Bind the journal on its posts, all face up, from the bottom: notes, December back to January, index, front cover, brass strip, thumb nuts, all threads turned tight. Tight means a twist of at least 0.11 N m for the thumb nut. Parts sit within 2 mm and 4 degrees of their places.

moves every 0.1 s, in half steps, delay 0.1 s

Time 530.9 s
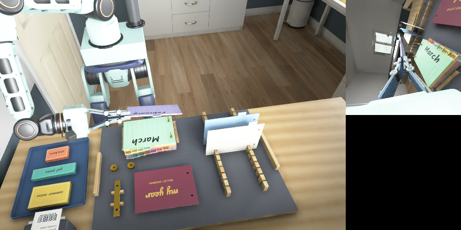C546 R450643386592519534498589455003e379557414

R475526468560504512500e509564474
R478530472556506510500
R487544482536504506500
R496558491517502503500
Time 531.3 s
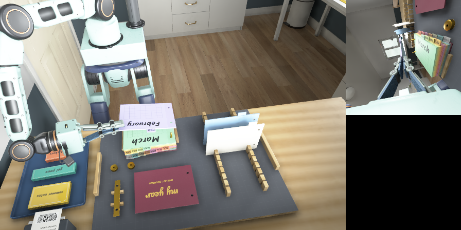C546 R445650380592511538490599495003e382571408

R499550498506502501500
R500534500
R500518500
hold
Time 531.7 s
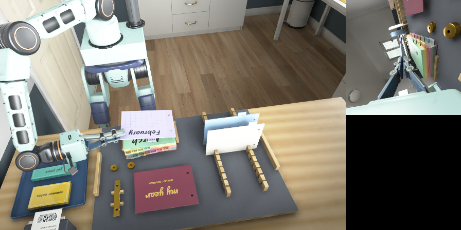C546 R445659379592510538489599500003e383581406

hold
hold
R500500500502498499500
R498502501
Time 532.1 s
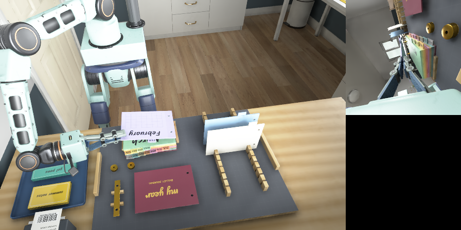C546 R445659379592510538489599499003e383582406

R498506501500498500500
R498508501
R500510500
R500512500
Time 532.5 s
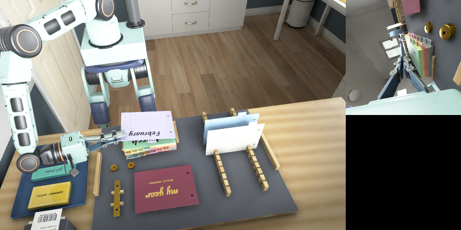C546 R445661380592510539489599499003e384583405

R501512502
R501510502
R500510500
R500512500
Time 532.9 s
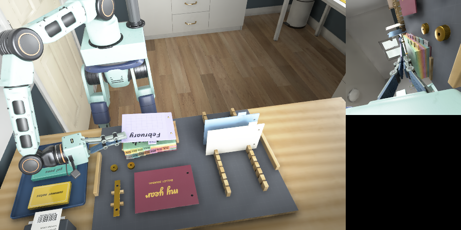C546 R445663380592510539489599500003e384585405

hold
R500502500
hold
hold
R500504500502500499510
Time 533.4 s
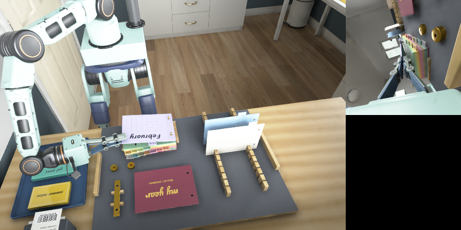C546 R445665380592510539489599499003e384587405

R500508500502500499505
hold
R496502498
R480498492
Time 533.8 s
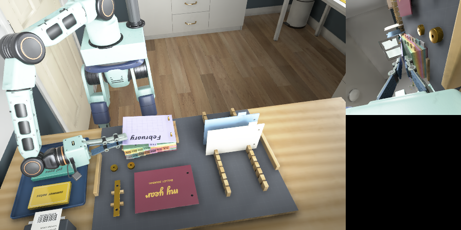C546 R445666380592510539489599500011e384588405

R464490484
R466458483497500500500
R485426489492500499500
R529410499470498496500
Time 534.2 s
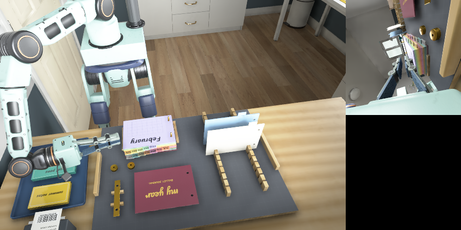C546 R439660377592510539490599498011e382587405

R571408507450496491500
R594414512438496488500
R601426512432496487500e512396531
R604450512429496486500e510422528
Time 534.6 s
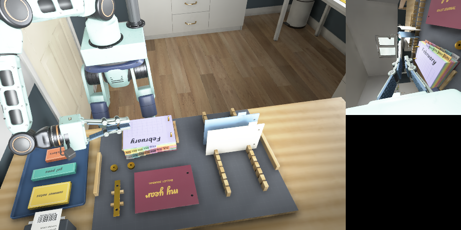C546 R454641378592518535496592462011e384564409

R607478513428496487500e510450518
R608512512429496486500
R610534511428496485500
R608552512428496485500
